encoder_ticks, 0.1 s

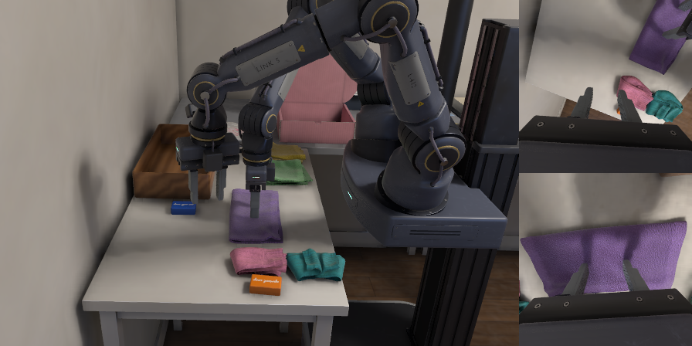R joints -38 60 -2 92 -22 42 55, 416 81 799, 0 0 -100, -1 -100 0, 56. L joints 7 30 1 87 -18 60 -68, 515 278 932, 3 -8 -100, -94 -34 0, 40. Torso joints 480. Base. Camera 440 1113 1371, -3 -91 -42, -100 2 3
1617,2728,2026,3094,1800,2531,2674,56,2124,2392,2061,3037,1843,2736,1276,40,480,0,0,2048

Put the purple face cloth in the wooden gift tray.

1618,2733,2025,3094,1799,2526,2674,56,2124,2392,2061,3037,1843,2736,1276,40,480,0,0,2048
